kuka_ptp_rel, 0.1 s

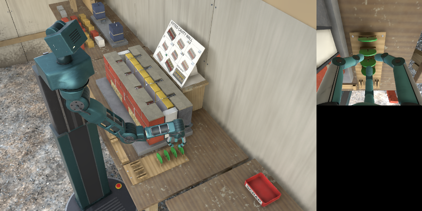R joints -62 31 70 39 -91 107, 247 460 887, 0 -1 -100, 76 -64 0, 32, tips 0 -24 152, 21 12 153, -21 12 153. Torso joints 741. Base. Camera 1075 -298 2245, -58 44 -68, 60 80 0

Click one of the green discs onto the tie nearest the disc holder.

PTP_REL {A1 0.04, A2 -0.44, A3 -0.42, A4 0.05, A5 0.57, A6 -0.90}
GRIP(32.1)
